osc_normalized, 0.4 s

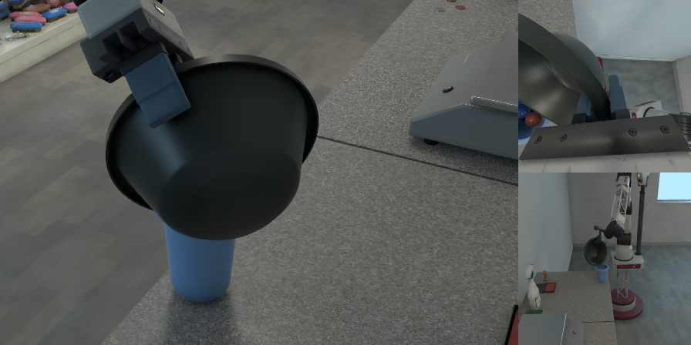R 701 -302 291, -44 -68 -58, -80 1 60, 16. Camera 179 -607 592, 79 34 -51, 41 -91 4

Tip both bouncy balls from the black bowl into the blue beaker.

[0.015, 0.008, 0.007, -0.024, 0.021, 0.000, 1.00]
